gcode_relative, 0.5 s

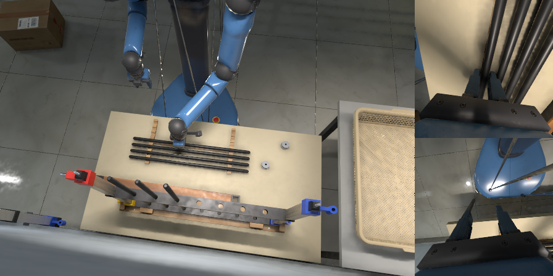R 140 -209 737, -7 0 -100, -8 100 1, 54. L 380 10 624, 0 0 -100, 100 0 0, 22. Base. Camera 819 217 2010, -33 -6 -94, -13 99 -2

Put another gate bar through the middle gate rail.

T2 G91 G1 X0.0 Y-0.3 Z-4.3 A0.4 B-0.3 C0.0 S0.3
